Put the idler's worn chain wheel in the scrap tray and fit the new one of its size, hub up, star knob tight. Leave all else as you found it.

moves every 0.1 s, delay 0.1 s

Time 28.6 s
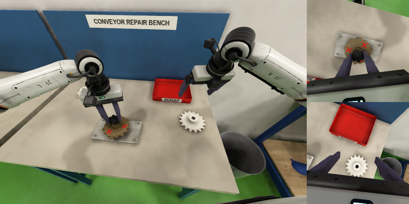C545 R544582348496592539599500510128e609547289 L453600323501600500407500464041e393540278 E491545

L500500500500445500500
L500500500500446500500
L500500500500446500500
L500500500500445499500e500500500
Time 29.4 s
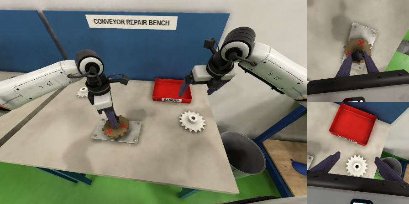C545 R544582348495592539599500510128e609547289 L453600323500600500546500411041e393542278 E491545

L500499500500446499500
L500499500500445499500
L500499500500445499500
L500499500500445499500
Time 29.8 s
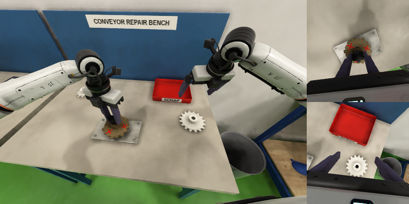C545 R544582348496592539599500510128e609547289 L453599323500600500597500474041e394544278 E491545

L500499500500445499500
L500499500500446499500
L500499500500446499500
L500499500501445499500
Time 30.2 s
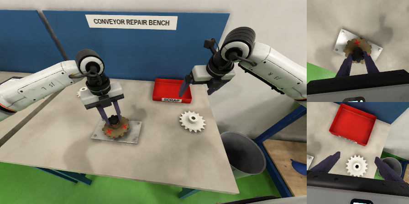C545 R544582348495592539599500510128e609547289 L453599323500600499584501555041e394545278 E491545

L500499500501445499500
L500499500501445499500
L500499500501447500500
L500499500500457500500e500500500
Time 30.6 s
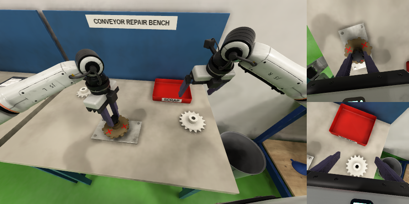C545 R544582348495592539599500510128e609547289 L453599323500600499515501599041e395547278 E491545

L500499500500470500500
L500499500501484500500
hold
hold
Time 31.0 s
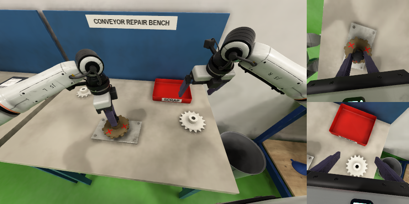C545 R544582348496592539599500510128e609547289 L453599323500600499468501595040e395548278 E491545

L500500500501500500518
hold
hold
hold
hold
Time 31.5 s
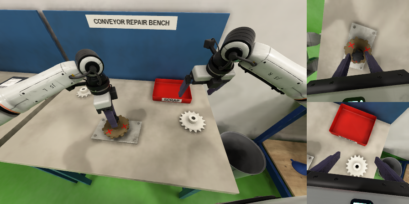C545 R544582348496592539599500510128e609547289 L453599323500600500467500594059e395548278 E491545

L500500500
L500500500500504500500
L500500500500523500500
L500500500500544500500
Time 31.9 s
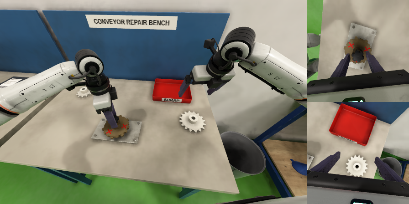C545 R545582348496592539599500510128e609547289 L453599323500600500474500597058e394548278 E491545

L500500500500553500500
L500500500500554500500
L500500500500554500500
L500500500500554500500
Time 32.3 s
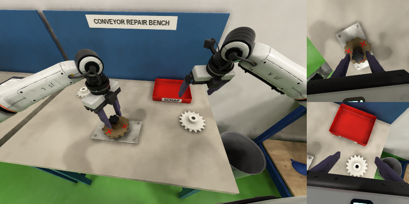C545 R545582348496592539599500510128e609547289 L453599323501600500551500586058e394546278 E491545

L500500500501555500500
L500500500501555500500
L500500500500554500500
L500500500500554500500
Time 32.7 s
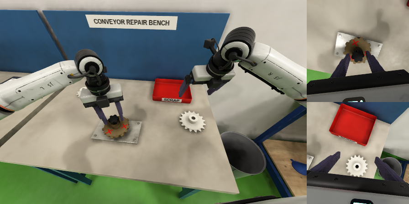C545 R545582348496592539599500510128e609547289 L453599323500600500598500519058e394544278 E491545

L500500500500554500500
L500500500501554500500
L500499500501555500500
L500499500500555500500
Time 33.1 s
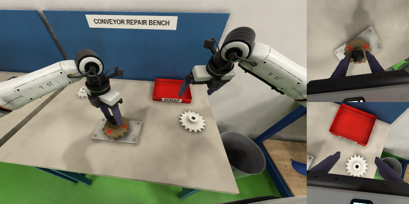C545 R544582348496592539599500510128e609547289 L453599323500600500580500440058e393543278 E491545

L500500500500554500500
L500501500500554500500
L500500500500555500500
L500500500500555500500
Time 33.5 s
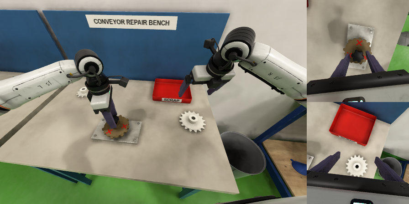C545 R545582348496592539599500510128e609547289 L453599323501600500509500400058e393542278 E491545

L500500500500554500500
L500500500500554500500
L500500500501555500500
L500500500501555500500
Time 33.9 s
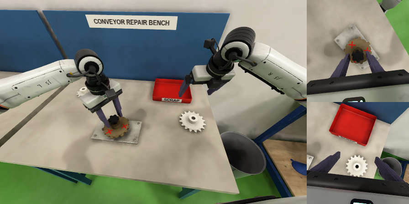C545 R545582348496592539599500510128e609547289 L453599323501600500432500427058e393541278 E491545

L500500500500554501500
L500500500500552501500
L500500500500543500500
L500500500500531500500
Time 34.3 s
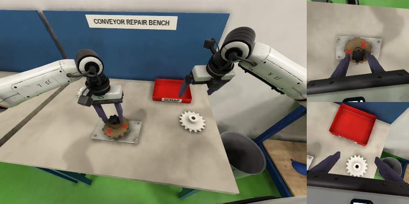C545 R544582348495592539599500510128e609547289 L453599323500600500400500498058e393540278 E491545

L500500500500516500500
hold
hold
L500500500500500500472
hold
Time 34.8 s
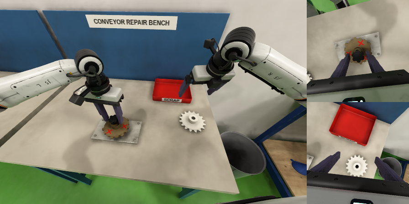C545 R545582348496592539599500510128e609547289 L453599323501600500402501519058e393540278 E491545

hold
hold
hold
hold
L500500500500496500500
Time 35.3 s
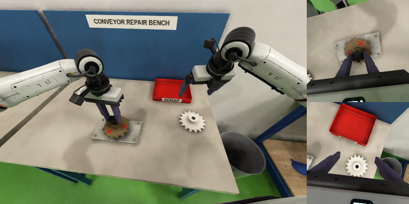C545 R545582348496592539599500510128e609547289 L453599323501600500402501519041e393540278 E491545

L500500500500477500500
L500500500500456500500
L500500500500447500500
L500500500500446500500
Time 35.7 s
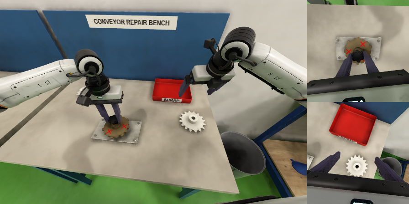C545 R544582348496592539599500510128e609547289 L453599323501600500401500484040e393540278 E491545

L500500500500445500500
L500500500500445500500
L500500500500446500500
L500500500500446500500
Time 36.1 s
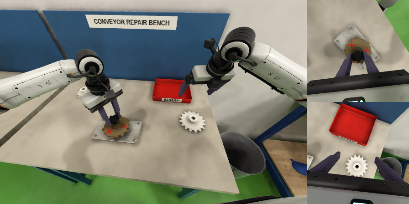C545 R544582348496592539599500510128e609547289 L453599323500600500446500416040e393541278 E491545

L500500500500445499500
L500500500500445499500e500500500
L500500500500445499500
L500500500500445499500
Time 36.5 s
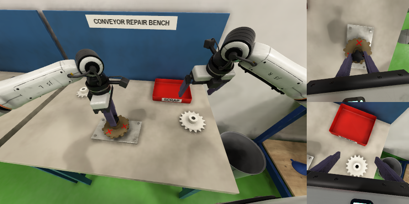C545 R544582348496592539599500510128e609547289 L453599323500600500526500403040e393542278 E491545

L500500500500446499500
L500500500500446499500
L500500500500445499500
L500500500500445499500
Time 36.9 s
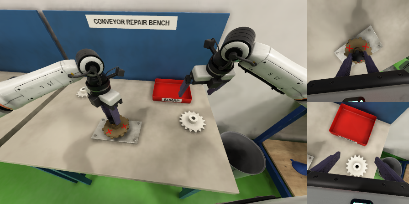C545 R544582348495592539599500510128e609547289 L453599323500600500589500455040e394543278 E491545

L500500500500445499500
L500500500500446499500
L500499500500446499500
L500499500500445499500
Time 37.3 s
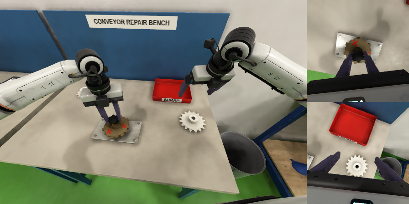C545 R544582348495592539599500510128e609547289 L453599323500600499593501536040e394544278 E491545

L501499500501445499500
L501499500501445499500
L501499500501446499500
L501499500501448499500
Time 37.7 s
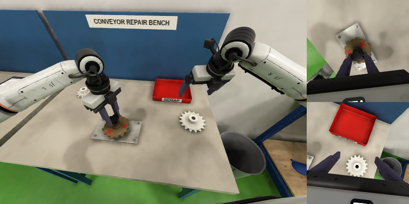C545 R545582348496592539599500510128e609547289 L453599323500600499535501594040e395546278 E491545

L501499500501457499500
L501500500501469500500
L501500500501483500500
hold
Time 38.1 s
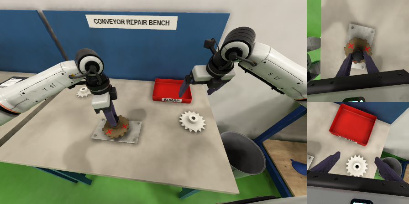C545 R545582348496592539599500510128e609547289 L453599323500600499471501596040e395548278 E491545

hold
L501500500501501500518
hold
hold
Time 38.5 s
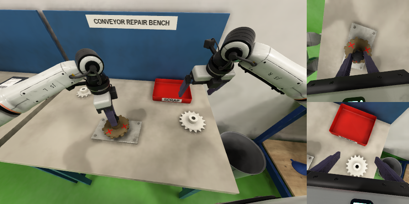C545 R545582348496592539599500510128e609547289 L453599323500600499467501594040e395548278 E491545

L500500500
L499500500500504500500
L499500500500523500500
L500500500500543500500
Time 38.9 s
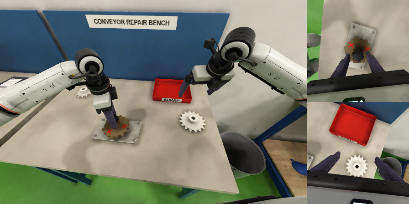C545 R545582348496592539599500510128e609547289 L453599323500600500474500597058e395548278 E491545

L500500500500553500500
L500500501500555500500
L499500500501554500500
L500500500501554500500
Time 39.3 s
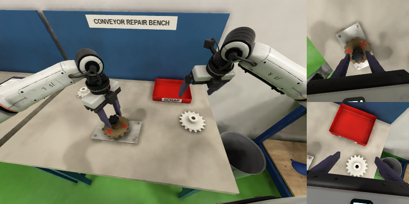C545 R545582348496592539599500510128e609547289 L453599323500600499551500586058e394546278 E491545

L500500500500555500500
L500500500500555500500
L500500500500554500500
L500500500500554500500
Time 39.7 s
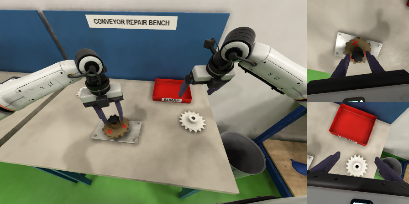C545 R544582348496592539599500510128e609547289 L453599323501600500598500519058e394545278 E491545

L500500500501554500500
L500500500501554500500
L500499500500555500500
L500499500500555500500
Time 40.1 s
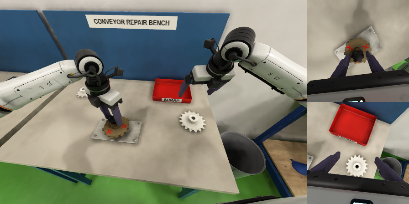C545 R545582348496592539599500510128e609547289 L453599323500600500580500440058e393543278 E491545

L500500500500554500500
L500501500500554500500
L500500500500554500500
L500500500500555500500
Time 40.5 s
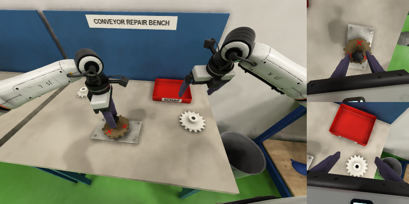C545 R545582348496592539599500510128e609547289 L453599323501600500509500400058e393542278 E491545

L500500500501555500500
L500500500501554500500
L500500500500554501500
L500500500500555501500
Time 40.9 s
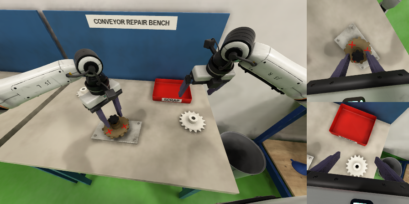C545 R545582348496592539599500510128e609547289 L453599323501600500432501426058e393541278 E491545

L500500500500555500500
L500500500500552500500
L500500500500542500500
L500500500500531500500
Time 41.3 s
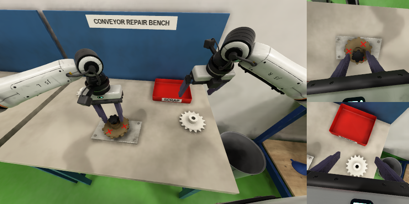C545 R545582348496592539599500510128e609547289 L453599323501600500400501497058e393540278 E491545

L500500500500517500500
hold
hold
L500500500500499500472
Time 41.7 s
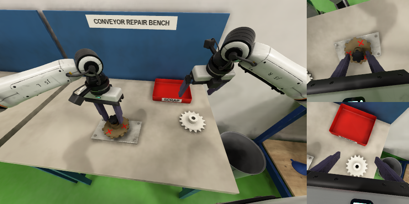C545 R545582348496592539599500510128e609547289 L453599323501600500402501519058e393540278 E491545

hold
hold
hold
hold
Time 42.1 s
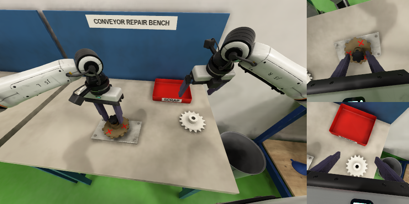C545 R545582348496592539599500510128e609547289 L453599323501600500402501518050e393540278 E491545

hold
L500500500500497500500
L500500500500477500500
L500500500500456500500
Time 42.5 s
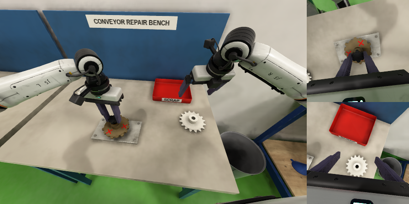C545 R545582348496592539599500510128e609547289 L453599323501600500401501512040e393540278 E491545

L500500500500447500500
L500500500500446500500
L500500500500446500500
L500500500499445500500
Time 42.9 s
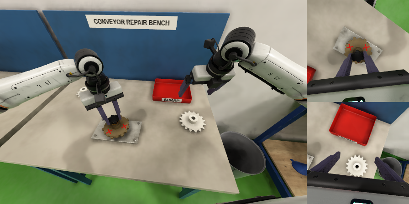C545 R545582348496592539599500510128e609547289 L453599323500600500422500437040e393541278 E491545

L500500500499445500500e501498501
L500500500500445500500
L500500500500445499500
L500500500500446499500
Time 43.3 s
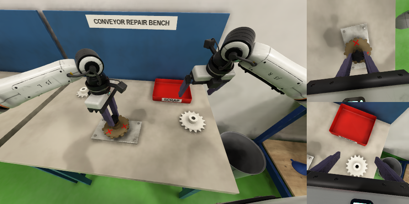C545 R544582348496592539599500510128e609547289 L453599323500600500495500400040e393541278 E491545

L500500500500446499500
L500500500500445499500
L500500500500445499500
L500500500500445499500
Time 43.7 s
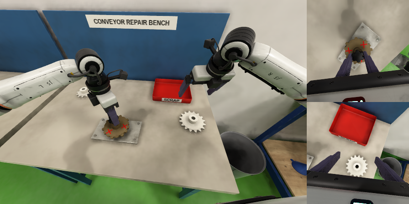C545 R544582348495592539599500510128e609547289 L453599323500600500571500430040e393542278 E491545

L500500500500446499500
L500500500500446499500
L500500500500445499500
L500500500500445499500
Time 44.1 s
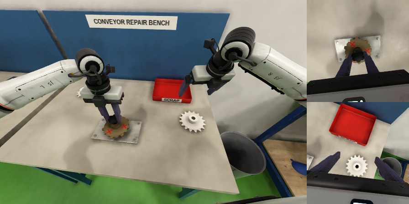C545 R544582348495592539599500510128e609547289 L453599323500600499600500505040e394543279 E491545

L500499500501445499500
L500499500501445499500
L501499500501446499500
L501499500501446499500
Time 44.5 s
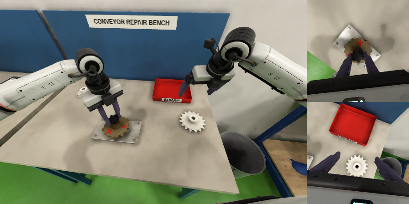C545 R544582348495592539599500510128e609547289 L453599323500600499562501578040e394545278 E491545

L501499500501445499500
L501499500501447499500
L501499500501457499500
L500500500500470500500
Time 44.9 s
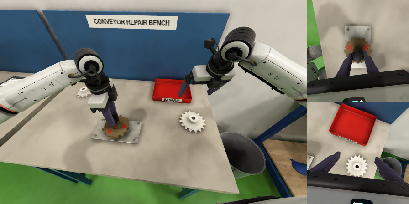C545 R545582348496592539599500510128e609547289 L453599323500600500487500599040e394547278 E491545

L500497500499484500500
L500494500
L500495500
hold
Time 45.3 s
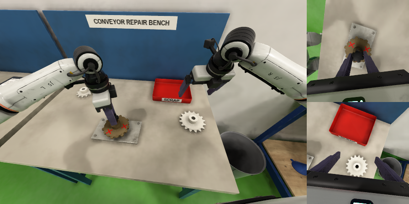C545 R545582348496592539599500510128e609547289 L453597323501600500467501594040e395547278 E491545

hold
L500495500e499492501
L500489500e497484501
L499484500e497481501
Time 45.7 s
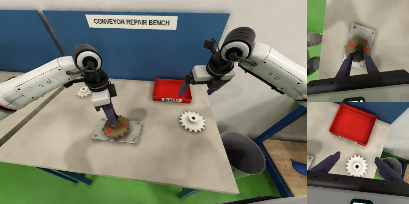C545 R545582348496592539599500510128e609547289 L453595323500600500467501595040e395545279 E491545

R498500500 L495483500501500500500e495479499
R489501497501497500500 L484487502503500501500e488481493
R478502494501495500500 L473492503505500502500e482487487
R464504491501492500500 L467496503506500502500e478495482
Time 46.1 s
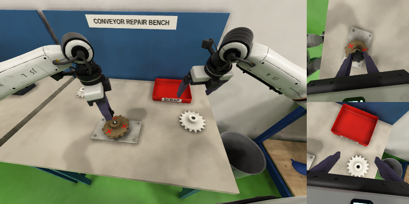C545 R541582347494592540599500513128e608548290 L448589323499600503467497594040e391536277 E491545

R453505489501489500500 L465498504506500503500
R448506486501488501500 L465499505506500503500
R447506486501488501500 L465499505506500503500
R447506486501487501500 L465499504506500503500
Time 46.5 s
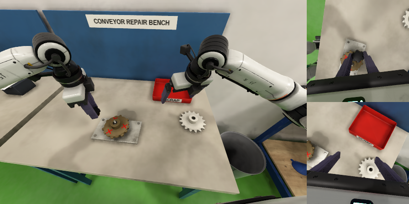C545 R521584342487591540596501529128e598550297 L433588325495599513468487594040e382535269 E491545

R446505485501487501500 L465499504507499503500
R446505485501487501500 L465499504507500503500
R447506485501487501500 L464498504506500503500
R447506486502488501500 L465498505506500503500
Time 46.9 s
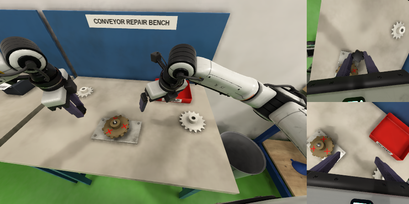C545 R497587336479590538588501548128e583553304 L417588327491597523468476592040e374536259 E491545

R447506486501488501500 L465498505507500503500
R447506485501487501500 L465499504507500503500
R447505485501487502500 L466499504506500503500
R449505486501488502500 L470498504505500503500
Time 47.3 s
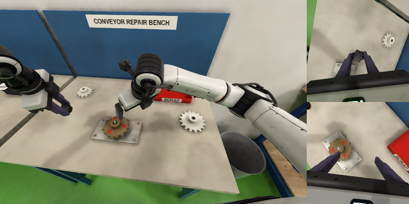C545 R473590329472590534577500564128e565554308 L401587329487594532470465589040e368536249 E491545

R452505487501489501500 L475498503505500502500
R462504489501491501500 L481499502504500502500
R474502492501494501500 L487500501
R487501497501497501500 L494499501501500501500
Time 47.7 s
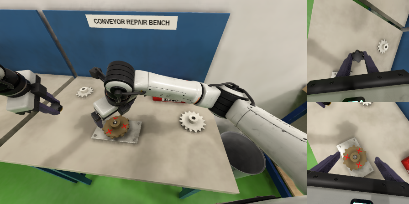C545 R454592324466589531567500574128e550554308 L391587330484591538471459586040e365536241 E491545

hold
hold
hold
R501510500500500501460
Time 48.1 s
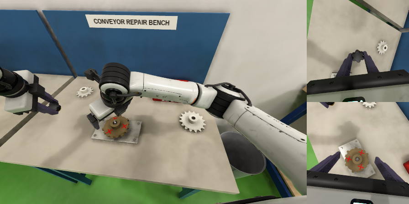C545 R452592323465588531566500576128e547554307 L390586330483591538471458586040e364536240 E491545

R501520500500499501460
R501525500499499500460
R500525500
R500522500500500500460
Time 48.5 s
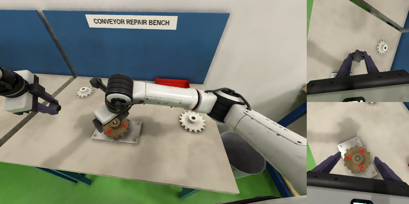C545 R452600323464589530565501576111e549557306 L390586330483591538471458586040e364536240 E491545

R500518500500500500471
R500510500
hold
hold
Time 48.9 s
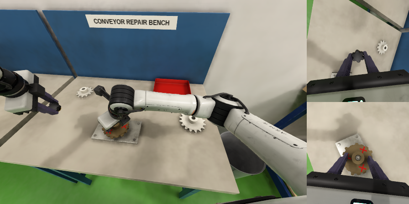C545 R452607323464589530565501576071e550561305 L390586330483591538471458586040e364536240 E491545

R501500500500500500460
R501500500500501500460
R500500500500500500479
hold
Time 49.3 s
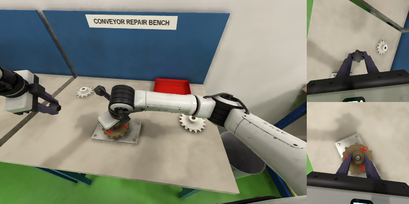C545 R452607323464589530565501576043e550561305 L390586330483591538471458586040e364536240 E491545

hold
hold
R500490500
R500481500
R500475500
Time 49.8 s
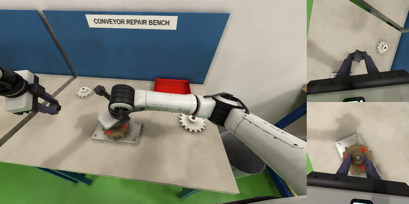C545 R452605323464589530565501576043e550560305 L390587330483591538471458586040e364536240 E491545

R501472501501501500500
R505467505
R511467511500503500500
R524481522500506500500
